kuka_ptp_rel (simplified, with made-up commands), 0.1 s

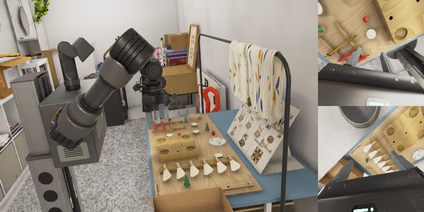R joints 136 21 -100 125 -69 39 -136, 382 -123 1002, 0 0 -100, 45 89 0, 110. L joints 124 35 -120 128 -66 17 134, 427 243 863, -1 0 -100, -71 -71 0, 56. Torso joints 573. Base. Camera 349 -1137 1407, 5 95 -32, 99 -8 -11

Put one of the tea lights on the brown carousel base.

R: PTP_REL {A1 -1.25, A2 2.01, A3 -2.97, A4 -1.19, A5 -0.89, A6 -2.31, A7 1.42}
L: PTP_REL {A1 -2.97, A2 -1.26, A3 -0.65, A4 -2.23, A5 0.83, A6 -2.24, A7 -0.95}
